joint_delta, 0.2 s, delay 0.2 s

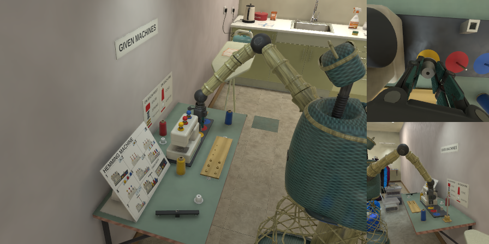R joints 131 34 8 99 -47 -39 34, 741 -435 832, 1 0 -100, -28 -96 0, 30. Torso joints 610. Base. Camera 384 1220 1933, 23 -81 -54, -96 -28 2

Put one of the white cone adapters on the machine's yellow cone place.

R483496500496500514501470
